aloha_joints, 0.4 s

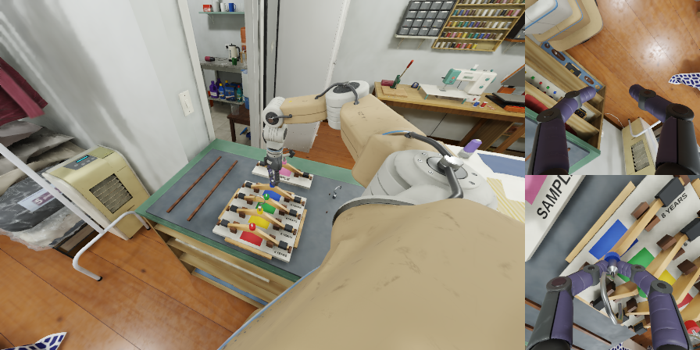R joints 92 58 -111 77 -71 5 -41, 392 -490 115, 0 0 -100, -88 48 0, 6, tips 0 -12 145, 0 11 146. L joints 111 34 -109 109 -78 14 51, 375 249 228, -1 0 -100, 39 92 0, 41, tips 0 29 146, 0 -29 146. Torso joints 633. Base. Head -48 43. Camera 72 -63 648, 49 -55 -68, -75 -67 0
[1.933, 0.587, -1.907, 1.899, -1.353, 0.239, 0.883, 0.33, 0.000, 0.029, 0.146, 0.000, -0.029, 0.146, 1.610, 1.016, -1.937, 1.348, -1.245, 0.089, -0.724, 0.05, 0.000, -0.012, 0.145, 0.000, 0.011, 0.146, 0.633, 0.000, 0.000, 0.000, -0.842, 0.749]

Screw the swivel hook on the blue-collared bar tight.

[1.933, 0.586, -1.907, 1.900, -1.353, 0.239, 0.883, 0.33, 0.000, 0.029, 0.146, 0.000, -0.029, 0.146, 1.613, 1.018, -1.936, 1.352, -1.248, 0.087, -0.721, 0.13, 0.000, -0.018, 0.145, 0.000, 0.017, 0.146, 0.633, 0.000, 0.000, 0.000, -0.841, 0.749]
